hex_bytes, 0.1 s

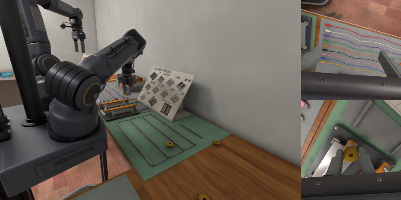R -151 313 960, 0 100 0, 96 0 -29, 29. L -495 43 1059, 0 100 0, -70 0 72, 110. Base. Camera 408, 1 35 94, 100 -4 0

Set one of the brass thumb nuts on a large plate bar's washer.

7FC802820800800800D38800800800800800800000800800800
